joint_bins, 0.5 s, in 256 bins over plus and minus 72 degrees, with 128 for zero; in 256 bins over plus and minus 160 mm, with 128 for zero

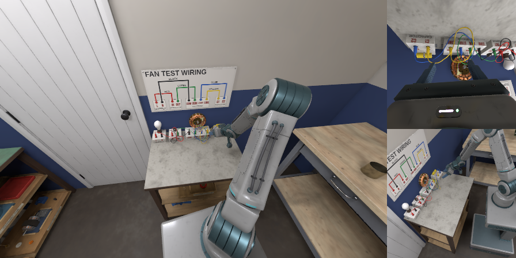R joints 48 33 21 121 -59 -20 24, 588 -198 163, 73 8 -68, -11 99 1, 80. Torso joints 553. Base. Head -16 42. Camera 4 127 772, 72 -20 -67, -27 -96 0

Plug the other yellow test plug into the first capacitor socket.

done
